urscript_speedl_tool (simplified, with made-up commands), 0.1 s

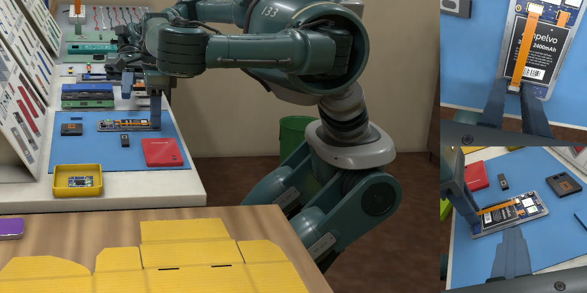R -202 434 1528, 3 46 -89, -100 0 -4, 0. L -123 467 1433, 1 100 0, -17 0 98, 19. Base. Camera 487, 2 34 94, 100 -5 0

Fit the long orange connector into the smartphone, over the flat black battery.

right: speedl(in_tool([0.000, 0.000, 0.000, 0.00, 0.00, 0.00]), a=5)
right: rq_move(255)
left: speedl(in_tool([0.000, 0.000, -0.015, 0.00, 0.00, 0.00]), a=5)
left: rq_move(192)
set_base([0.000, 0.000, 0.00])
